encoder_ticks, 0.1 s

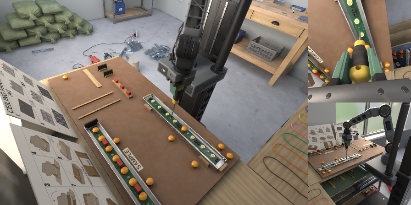R joints -36 14 109 0 57 136, 394 246 210, 0 0 -100, -99 17 0, 31. Torso joints 540. Base. Camera 850 581 680, -50 -50 -71, -77 64 9
1634,2207,3283,2050,2701,3594,31,540,0,0,2048

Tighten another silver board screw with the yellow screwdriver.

1635,2207,3274,2050,2712,3296,21,540,0,0,2048
